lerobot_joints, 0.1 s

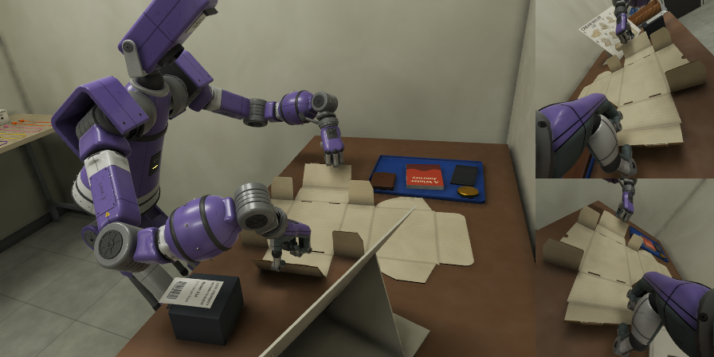R joints 61 41 -18 92 74 -87 -44, 523 -240 61, -1 -3 -100, 43 90 -3, 8, tips 15 20 107, 21 42 64, 6 44 74, -10 40 67. L joints 67 49 -30 89 83 -79 -46, 528 252 61, -1 3 -100, -41 91 3, 8, tips 16 -20 107, 20 -42 63, 7 -44 74, -10 -40 67. Torso joints 400. Base. Camera 750 -905 611, -33 84 -43, 94 31 -11
{"right_j1.pos": 61.3, "right_j2.pos": 41.2, "right_j3.pos": -18.4, "right_j4.pos": 92.1, "right_j5.pos": 73.8, "right_j6.pos": -86.5, "right_j7.pos": -44.4, "right_grip.pos": 9, "right_thumb_x.pos": 15.1, "right_thumb_y.pos": 19.9, "right_thumb_z.pos": 106.6, "right_index_x.pos": 20.7, "right_index_y.pos": 42.2, "right_index_z.pos": 63.5, "right_middle_x.pos": 6.4, "right_middle_y.pos": 43.9, "right_middle_z.pos": 74.5, "right_ring_x.pos": -10.0, "right_ring_y.pos": 40.3, "right_ring_z.pos": 66.5, "left_j1.pos": 66.8, "left_j2.pos": 48.8, "left_j3.pos": -29.9, "left_j4.pos": 89.5, "left_j5.pos": 82.6, "left_j6.pos": -78.9, "left_j7.pos": -45.9, "left_grip.pos": 8, "left_thumb_x.pos": 15.6, "left_thumb_y.pos": -20.0, "left_thumb_z.pos": 107.0, "left_index_x.pos": 20.3, "left_index_y.pos": -41.9, "left_index_z.pos": 63.2, "left_middle_x.pos": 6.6, "left_middle_y.pos": -43.9, "left_middle_z.pos": 73.8, "left_ring_x.pos": -9.9, "left_ring_y.pos": -40.1, "left_ring_z.pos": 66.5, "t1.pos": 399.6, "forward.pos": 0.0, "left.pos": 0.0, "turn_left.pos": 0.0}

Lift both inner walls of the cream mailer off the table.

{"right_j1.pos": 60.1, "right_j2.pos": 42.0, "right_j3.pos": -17.7, "right_j4.pos": 89.8, "right_j5.pos": 74.7, "right_j6.pos": -85.5, "right_j7.pos": -47.6, "right_grip.pos": 8, "right_thumb_x.pos": 16.3, "right_thumb_y.pos": 20.9, "right_thumb_z.pos": 106.2, "right_index_x.pos": 20.7, "right_index_y.pos": 42.2, "right_index_z.pos": 63.6, "right_middle_x.pos": 6.4, "right_middle_y.pos": 44.0, "right_middle_z.pos": 74.5, "right_ring_x.pos": -10.0, "right_ring_y.pos": 40.3, "right_ring_z.pos": 65.8, "left_j1.pos": 66.0, "left_j2.pos": 49.9, "left_j3.pos": -30.4, "left_j4.pos": 87.1, "left_j5.pos": 84.2, "left_j6.pos": -77.3, "left_j7.pos": -49.1, "left_grip.pos": 7, "left_thumb_x.pos": 16.3, "left_thumb_y.pos": -21.4, "left_thumb_z.pos": 106.2, "left_index_x.pos": 20.3, "left_index_y.pos": -41.6, "left_index_z.pos": 63.5, "left_middle_x.pos": 6.6, "left_middle_y.pos": -43.9, "left_middle_z.pos": 73.8, "left_ring_x.pos": -9.9, "left_ring_y.pos": -40.6, "left_ring_z.pos": 66.2, "t1.pos": 399.6, "forward.pos": 0.0, "left.pos": 0.0, "turn_left.pos": 0.0}
